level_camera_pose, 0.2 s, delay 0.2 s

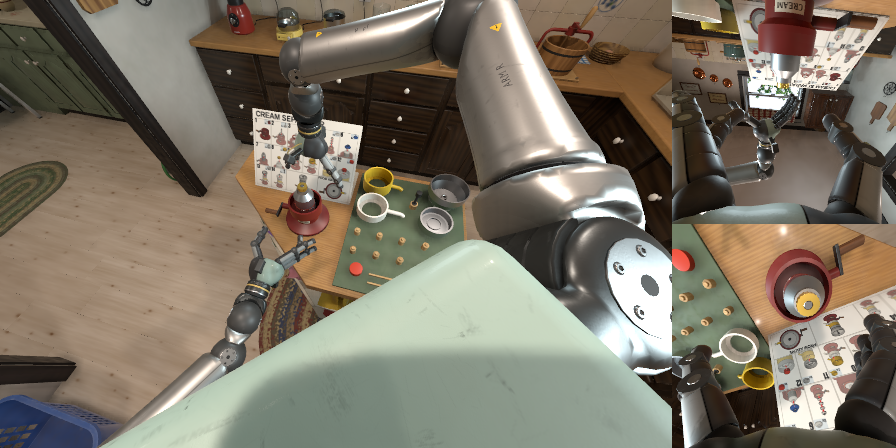R -64 503 504, 1 100 -1, -83 1 56, 126, tips 0 -92 134, 23 89 137, 0 89 137, -23 90 137. L -158 570 323, 25 0 97, -97 1 25, 93, tips 0 56 145, 23 -99 132, 0 -54 146, -23 -99 133. Base. Head -29 57. Camera 739, 0 84 54, 100 0 0
R484626376501600499417501556126t500500500i500500500m500500500r500500500 L461643331525500597403501525093t500500500i500500500m500500500r500500500 B500500500 E500500

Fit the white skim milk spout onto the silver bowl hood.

R501629378501600499405501530126t500511507i500489507m500490507r500490506 L461643331525500597403501525092i500496496m500499500r500496496
